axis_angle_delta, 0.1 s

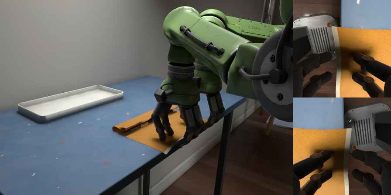R 215 -69 875, 1 0 -100, -98 18 -1, 32, tips 18 -24 147, 18 24 146, -18 24 147, -18 -25 146. L 236 56 874, 1 0 -100, 98 -17 2, 32, tips 18 24 146, 18 -24 146, -18 -24 146, -18 25 146. Base. Camera 41 583 1148, 44 -84 -30, -88 -47 3

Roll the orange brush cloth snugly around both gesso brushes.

right position: -0.7 0.0 -0.3; rotation: -0.15 -0.98 0.10 4.9; gripper: 3.2; thumb: 0.0 0.0 0.0; index: 0.0 0.0 0.0; middle: 0.0 0.0 0.0; ring: 0.0 0.2 0.0
left position: -0.7 0.2 -0.3; rotation: -0.15 -0.99 0.00 4.9; gripper: 3.2; thumb: 0.0 0.0 0.0; index: 0.0 -0.1 0.1; middle: 0.0 0.0 0.1; ring: 0.0 -0.1 0.0
base: 0.0 0.0 0.0
